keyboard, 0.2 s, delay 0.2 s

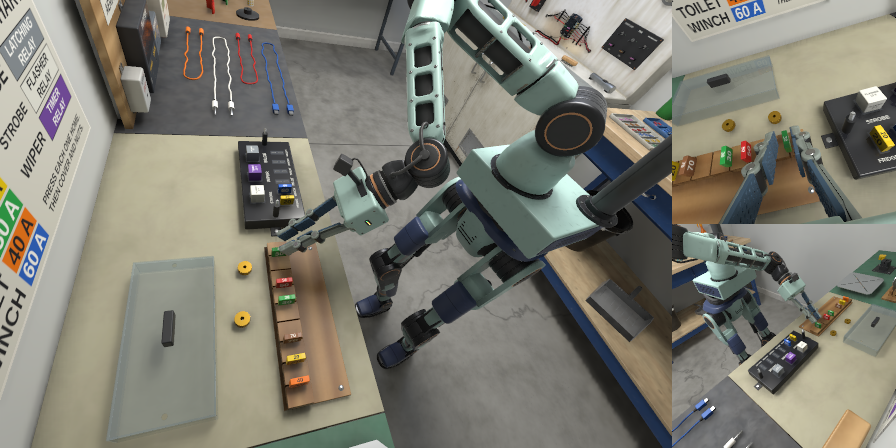R 20 493 347, -72 67 -18, -24 0 97, 22. Base. Camera 1445, 17 77 62, 98 -21 0

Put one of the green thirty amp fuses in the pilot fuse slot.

> a6 f9 s1
